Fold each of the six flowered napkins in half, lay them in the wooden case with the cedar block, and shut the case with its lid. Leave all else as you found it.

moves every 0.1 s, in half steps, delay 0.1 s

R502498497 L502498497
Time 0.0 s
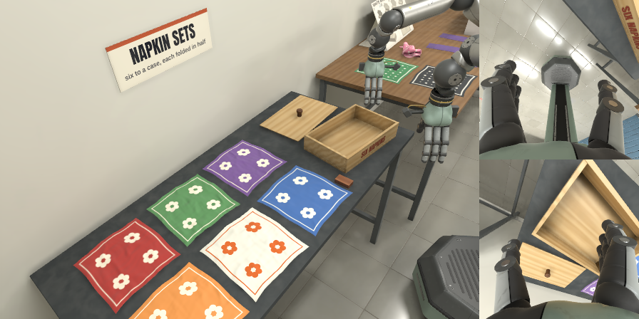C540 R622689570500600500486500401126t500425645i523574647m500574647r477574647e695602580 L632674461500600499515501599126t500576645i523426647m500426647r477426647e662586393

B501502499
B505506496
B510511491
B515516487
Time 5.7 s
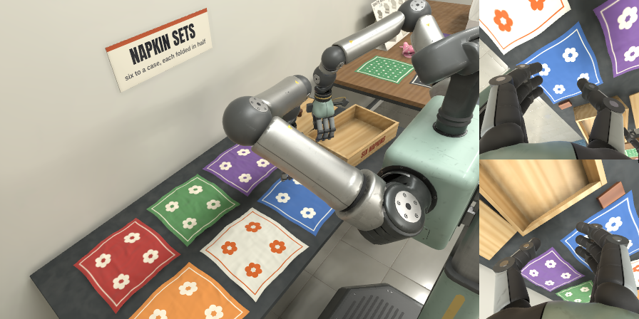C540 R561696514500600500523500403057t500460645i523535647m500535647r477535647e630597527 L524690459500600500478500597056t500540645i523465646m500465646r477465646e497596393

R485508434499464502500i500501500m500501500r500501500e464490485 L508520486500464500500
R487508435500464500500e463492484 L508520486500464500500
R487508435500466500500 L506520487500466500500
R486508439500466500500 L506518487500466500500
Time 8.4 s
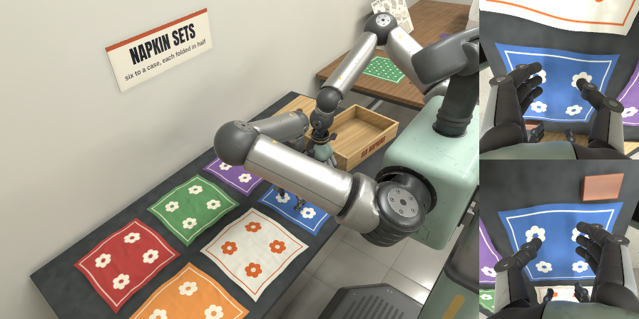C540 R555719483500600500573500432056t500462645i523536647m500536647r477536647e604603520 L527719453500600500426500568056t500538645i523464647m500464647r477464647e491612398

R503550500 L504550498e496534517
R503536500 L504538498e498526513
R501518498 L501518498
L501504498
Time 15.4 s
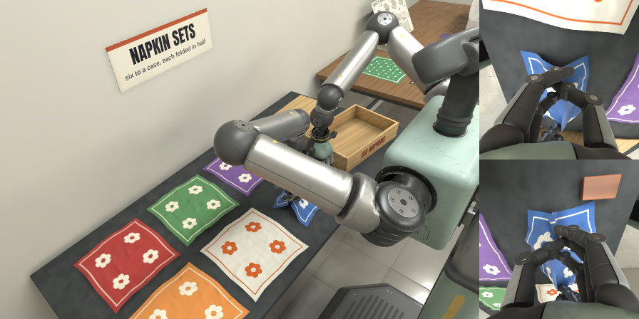C540 R555715484500600500574500432000t500500639i523501641m500509647r477491642e605603520 L528715453500600500426500567000t500498637i523513640m500488645r477508643e491612397

R501498498
R501494498 L500496497
R503486500e503488495 L501486498
R503474500 L501472498
R503458500 L501458498
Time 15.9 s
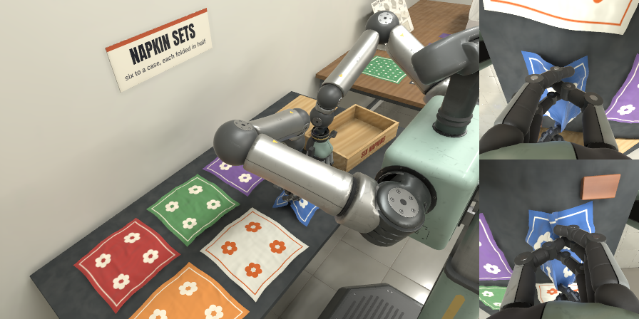C540 R555714484500600500574500432000t500500639i523501641m500509647r477491642e606601520 L527714453500600500426500567000t500498637i523513640m500488645r477508643e491611397

R502448501 L501448498e509468484
R503444500 L501442498e511464484
R503442500 L501442498e508468481
R502440501 L500440497e508470481
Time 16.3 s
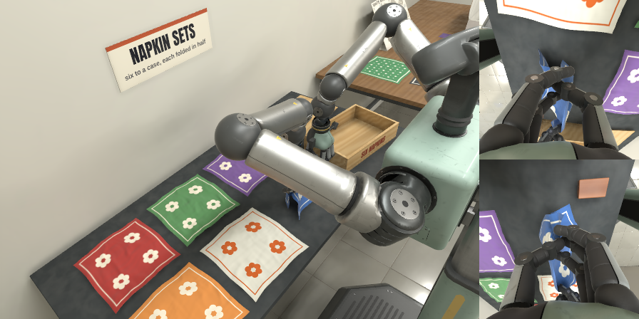C540 R555704484500600500574500433000t500500639i523501641m500509647r477491642e610596519 L527704453500600500426500567000t500498637i523513640m500488645r477508643e492605394

R500440500 L500442497e513466482
R503442500 L501442498e524450480
R503442500 L501442498500500500500e525452478
R503442500 L501442498e518464481
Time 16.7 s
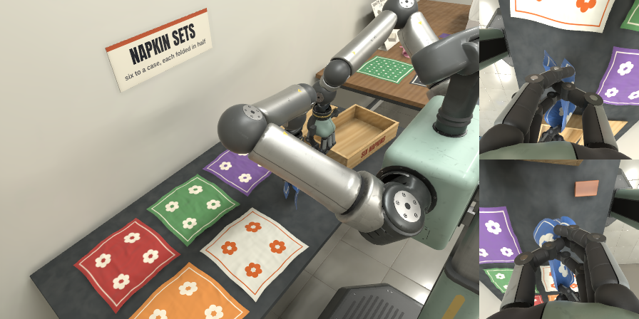C540 R554693484500600500574500433000t500500639i523501641m500509647r477491642e616589516 L527693453500600500426500567000t500498637i523513640m500488645r477508643e496596389

R503448500 L500448497
R502460501 L498460499
R502474501 L501474498
L500486497500500500500
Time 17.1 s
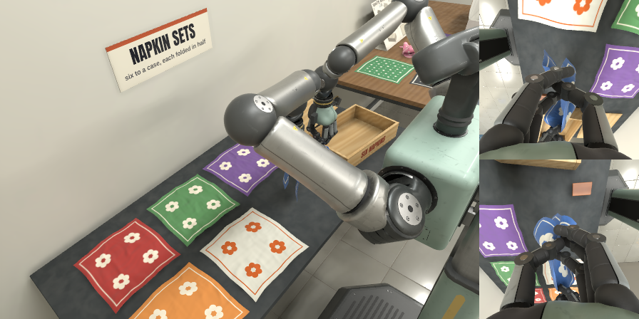C540 R554680484500600500574500433000t500500639i523501641m500509647r477491642e620584514 L527680453500600500426500567000t500498637i523513640m500488645r477508643e499590386

R503496500
hold
L501500498
hold
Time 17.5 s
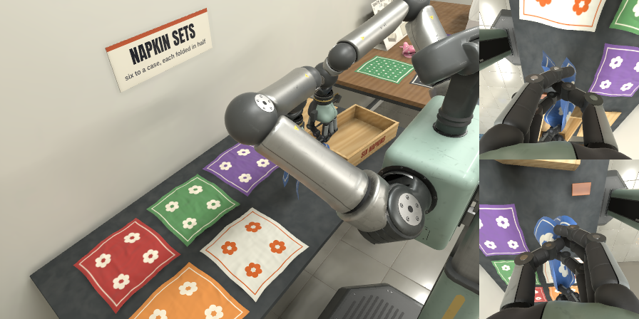C540 R554679484500600500574500433000t500500639i523501641m500509647r477491642e620584514 L527679453500600500426500568000t500498637i523513640m500488645r477508643e500589385

hold
hold
hold
hold
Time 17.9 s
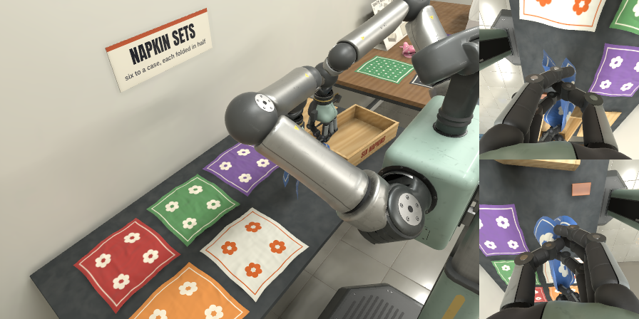C540 R554679484500600500574500433000t500500639i523501641m500509647r477491642e620584514 L527679453500600500426500568000t500498637i523513640m500488645r477508643e500589385

B499496499
B496487496
B492476493
B489465490
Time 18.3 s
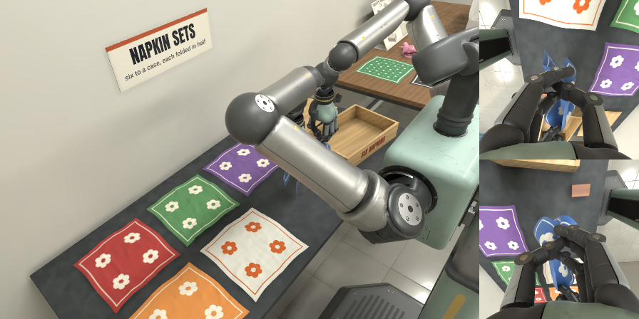C540 R556679485500600500574500432000t500500639i523501641m500509647r477491642e623583515 L528679454501600501427500568000t500498637i523513640m500488645r477508643e502589387

B486456487
B483449484
B481443482
B480439482
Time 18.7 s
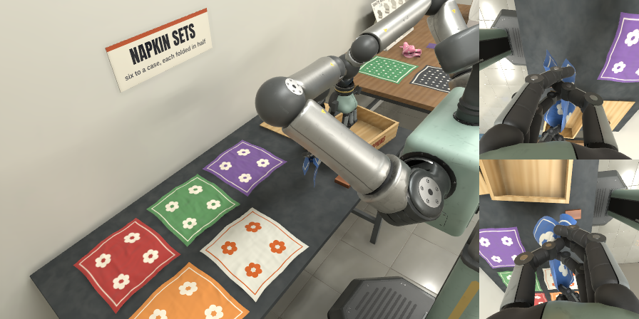C540 R577679497500600500571500430000t500500639i523501641m500509647r477491642e644583524 L548679467500600500429500571000t500498637i523513640m500488645r477508643e518589401

B479437481
B479438481
B480440481
B482444483
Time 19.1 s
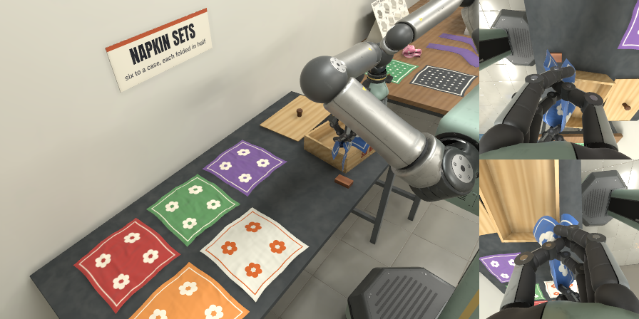C540 R607679513500600500567500426000t500500639i523501641m500509647r477491642e676583536 L577679485500600500433500575000t500498637i523513640m500488645r477508643e543589420

B484450485
B486457487
B489466489
B492475492
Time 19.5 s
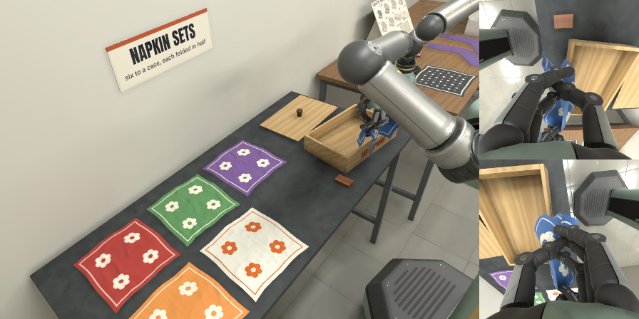C540 R633679525500600500563500423000t500500639i523501641m500509647r477491642e702584544 L602679498500600500437500578000t500498637i523513640m500488645r477508643e564589435

B495486496
hold
hold
hold
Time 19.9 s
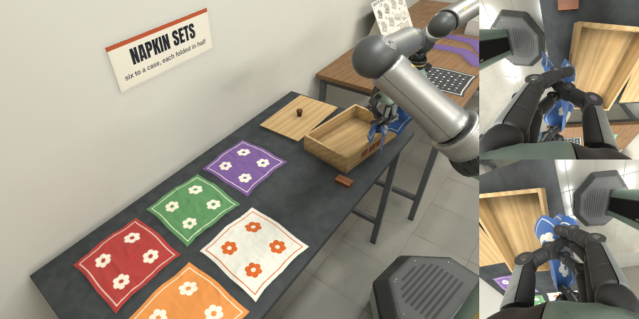C540 R642679528500600500562500422000t500500639i523501641m500509647r477491642e711584547 L610678502500600500438500579000t500498637i523513640m500488645r477508643e571589439

hold
hold
hold
hold
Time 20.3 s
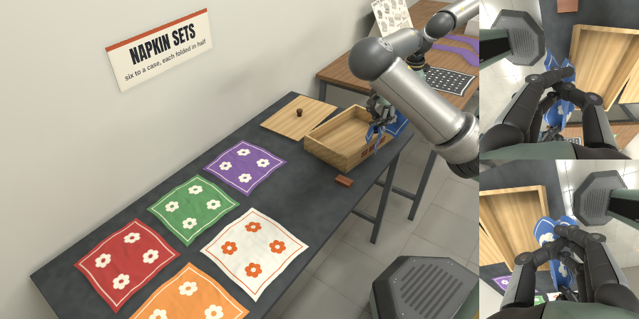C540 R641679528500600500562500422000t500500639i523501641m500509647r477491642e711584547 L609679502500600500438500578000t500498637i523513640m500488645r477508643e571589439

hold
hold
R501498498 L501498498
hold
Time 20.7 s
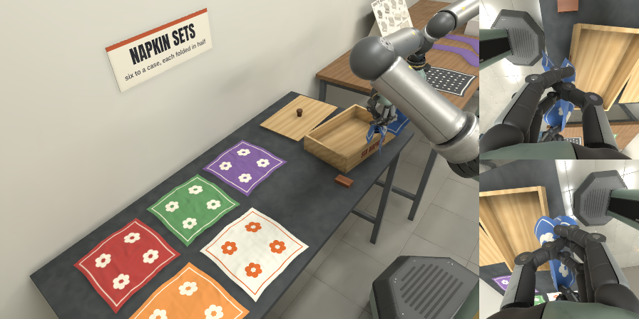C540 R641679528500600500562500422000t500500639i523501641m500509647r477491642e711584547 L609679502500600500438500579000t500498637i523513640m500488645r477508643e571589439

hold
hold
hold
hold
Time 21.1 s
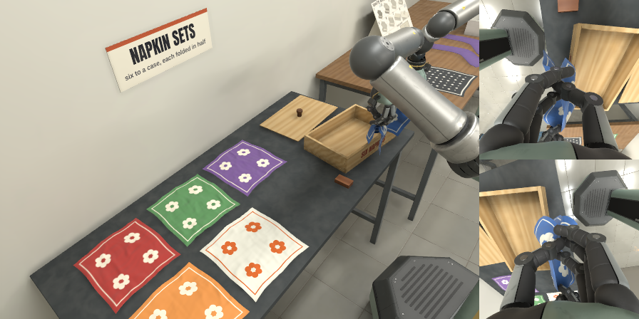C540 R641678528500600500562500422000t500500639i523501641m500509647r477491642e711583547 L609678502500600500438500578000t500498637i523513640m500488645r477508643e571589439

hold
hold
hold
hold
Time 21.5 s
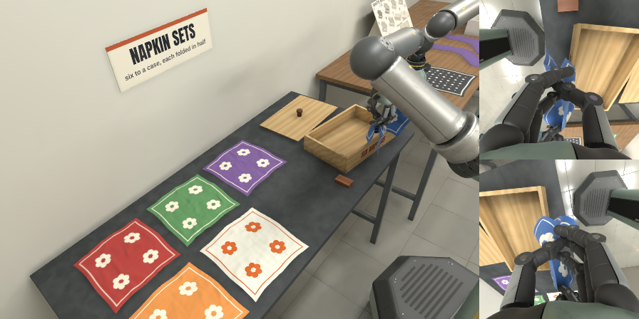C540 R641678528500600500562500422000t500500639i523501641m500509647r477491642e711583547 L609678502500600500438500578000t500498637i523513640m500488645r477508643e571589439

hold
hold
hold
hold
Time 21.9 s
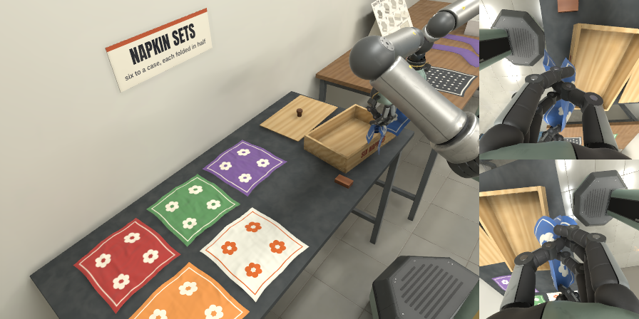C540 R641678528500600500562500422000t500500639i523501641m500509647r477491642e711583547 L609678502500600500438500578000t500498637i523513640m500488645r477508643e571589439

hold
hold
hold
hold
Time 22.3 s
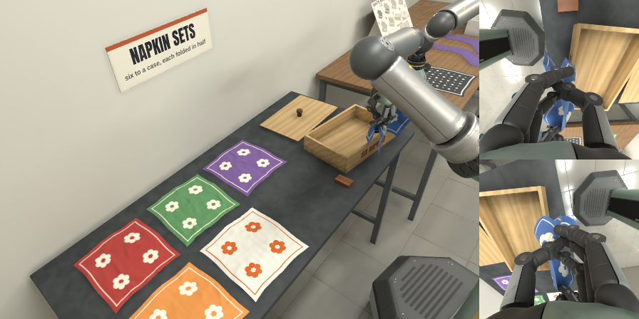C540 R641678528500600500562500422000t500500639i523501641m500509647r477491642e711583547 L609678502500600500438500578000t500498637i523513640m500488645r477508643e571589439

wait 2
R503512495 L502512494
R507524490 L502524490
R508536489 L504536488
R505546489500498500500 L502546490500498500500
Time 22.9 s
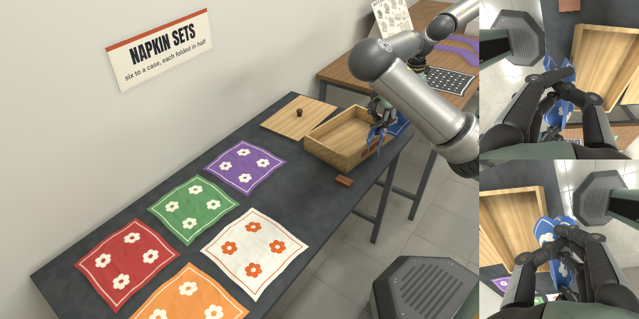C540 R642682527500600500562500422000t500500639i523501641m500509647r477491642e710584547 L610682501500600500438500579000t500498637i523513640m500488645r477508643e570590440

R503554495 L500554493
R499558502503500502500 L496558499502498501500
R490556515505500503500 L486556512505498503500
R482554526504500505500e473526511 L480554522507500505500e497524525
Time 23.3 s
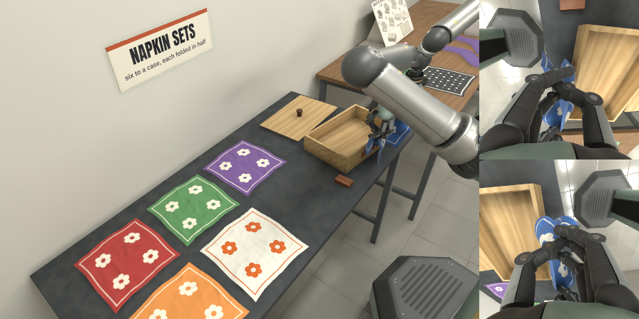C540 R642692526500600501563501422000t500500639i523501641m500509647r477491642e706590550 L610692500500600501437500578000t500498637i523513640m500488645r477508643e568596443

R475546532505500506500 L474546531505500506500
R473538535507500505500 L470538535505500506500
R469530542505500503500 L467530540507500505500
R466526545505502503500 L463526543505500503500
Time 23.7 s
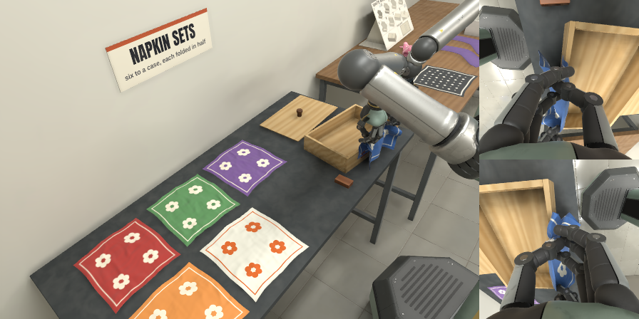C540 R636702534497600505563506423000t500500639i523501641m500509647r477491642e701594552 L603702508496600505438494578000t500498637i523513640m500488645r477508643e567600448

R465524546504502505500 L462522544505500503500
R465522546505500506500 L462522544507500505500
R469522542507500505500 L464522541507498505500
R472520537507500505500 L469522534505498503500
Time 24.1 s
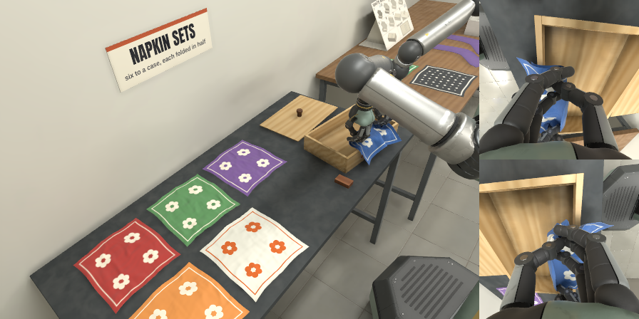C540 R628707544493599508563510423000t500500639i523501641m500509647r477491642e697599554 L595707518494599508438490578000t500498637i523513640m500488645r477508643e567604452

R481516528 L477516526505500503500
R486510520503500502500 L485510519
Re491502496 L491506509
R500502503 Le504500505
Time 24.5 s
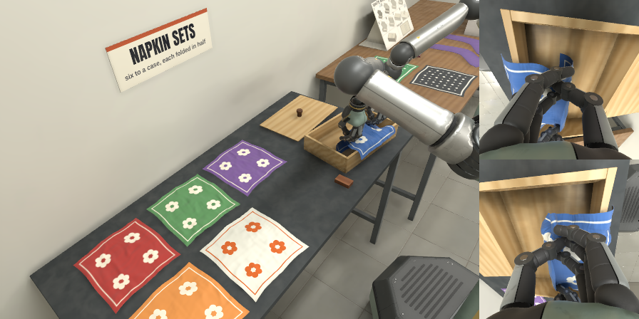C540 R623710549492599511563513423000t500500639i523501641m500509647r477491642e693602554 L591710523492599510438487577000t500498637i523513640m500488645r477508643e568607455

hold
hold
R503502500
hold
hold
